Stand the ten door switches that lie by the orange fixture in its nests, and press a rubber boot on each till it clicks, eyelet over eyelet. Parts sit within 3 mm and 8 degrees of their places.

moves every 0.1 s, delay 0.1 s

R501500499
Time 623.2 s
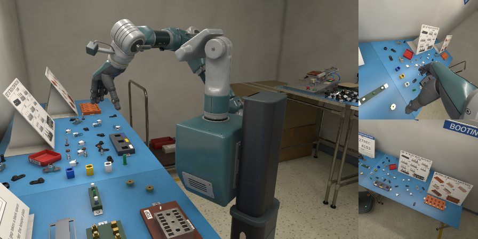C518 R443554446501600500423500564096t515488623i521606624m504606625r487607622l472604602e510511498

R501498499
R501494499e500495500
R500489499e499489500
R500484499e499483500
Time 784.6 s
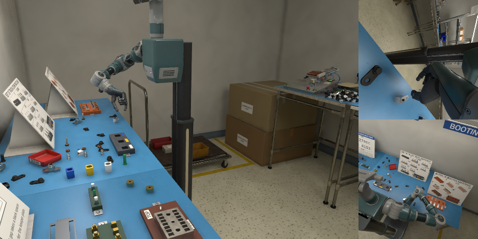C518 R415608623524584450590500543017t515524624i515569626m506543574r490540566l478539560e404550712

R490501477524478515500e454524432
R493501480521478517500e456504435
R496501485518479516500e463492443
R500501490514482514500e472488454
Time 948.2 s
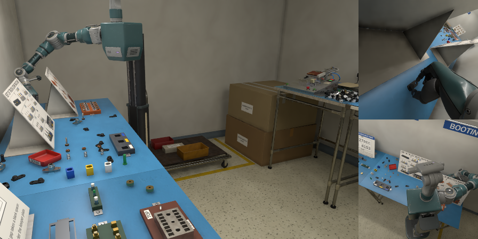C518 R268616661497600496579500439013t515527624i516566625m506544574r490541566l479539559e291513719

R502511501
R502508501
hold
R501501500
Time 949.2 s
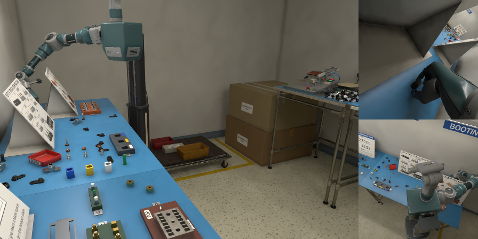C518 R268620661497600496579500439013t515527624i515566625m506544574r490541566l479539559e291516716

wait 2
Rt500504500i500496500
hold
Rt500504500i500495500
Rt500503500i500495500
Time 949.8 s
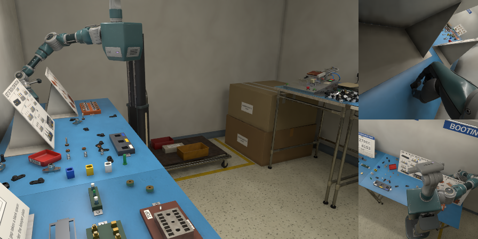C518 R268620661497600496579500439009t515530624i515564625m506544574r490541566l479539559e291516716

Rt500503500i501495500
Rt500503500i501495500
Rt500503500i501495500
Rt500499500i500499500
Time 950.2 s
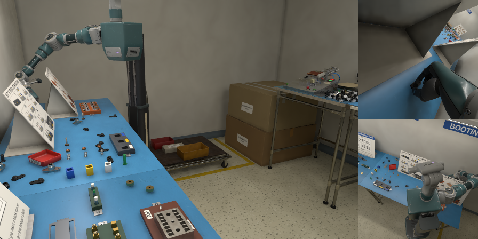C518 R268620661497600496579500439003t515533624i516559626m506544574r490541566l479539559e291516716

Rt500504499i500495498m500500499r500500499l500500499
Rt501509497i501491496m500500497r500500497l500500497
Rt501511496i502490496
Rt501511497m500500497r500500497l501500497
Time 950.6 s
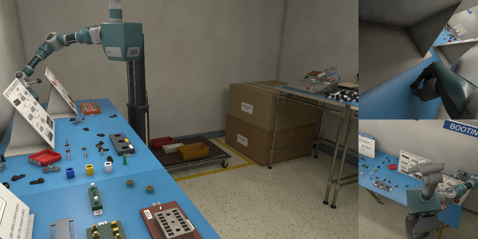C518 R268620661497600496579500439002t515533624i516556625m506544573r490541565l479539558e291516716

R502497501m500500497r500500497
R502492501499500501500i501491497m500500497l501501498
R501487501m500500497r500500497l500500498
R501483501
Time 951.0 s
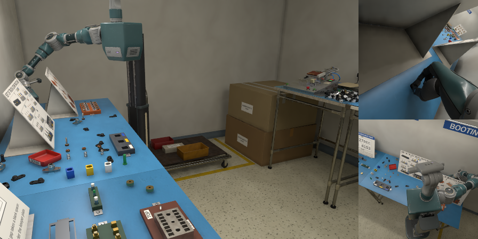C518 R268619661497600496579500439000t515535624i516556625m506544569r490540561l479539555e291515717

R504482497501499502500i502490497m500500497r500501497l500500498
R508484489504498504500
R512485482506496506500t501510497m500500497l500501498
R514484478507495506500t501511497i501490496m500500497r499501498
